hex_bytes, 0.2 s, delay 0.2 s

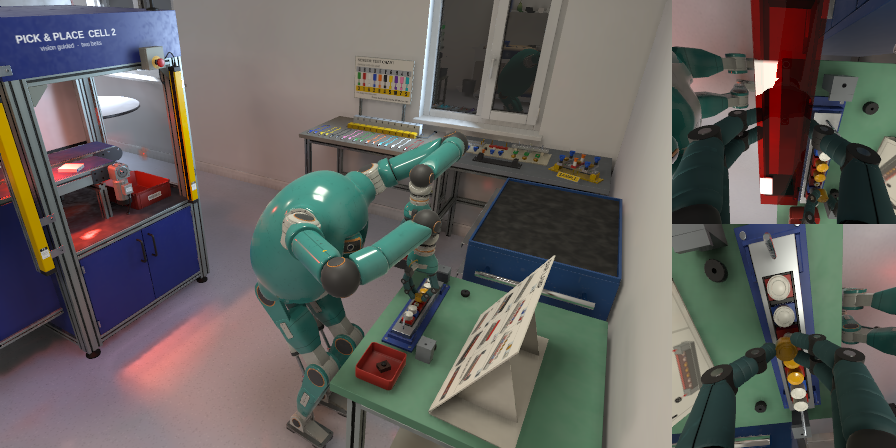R 251 785 1071, 2 100 0, -80 1 60, 15, tips 0 -16 145, 12 15 146, -12 17 147. L 269 740 1296, 1 100 0, 87 -1 -50, 40, tips 0 29 145, 12 -28 146, -12 -28 146. Base. Camera 874, 1 46 89, 100 -1 0

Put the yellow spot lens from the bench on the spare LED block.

7FE7FA806800800800FEB800800800800800800800800800800800800800800800CCB800800800800800800800800800800800800
